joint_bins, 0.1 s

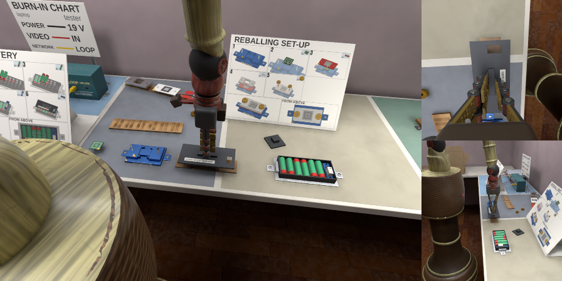R joints 13 28 37 104 0 10 60, 467 -101 64, 0 0 -100, -96 -29 0, 13. Torso joints 356. Base. Camera 19 -302 569, 67 28 -69, 41 -91 2

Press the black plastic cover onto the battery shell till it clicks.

134 126 124 127 128 135 122 0 128 128 128 128
